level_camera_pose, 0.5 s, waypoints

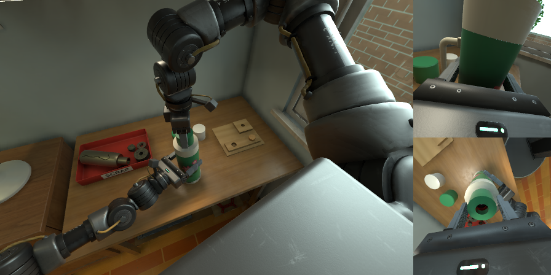R -70 401 349, 0 100 0, 9 0 -100, 64. L -60 527 359, 69 -1 72, 72 0 -69, 82. Base. Camera 657, 0 76 65, 100 0 0
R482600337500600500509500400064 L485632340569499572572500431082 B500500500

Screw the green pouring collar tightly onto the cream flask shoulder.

R483600337500600500594500465064 L485632340569499572572500431072
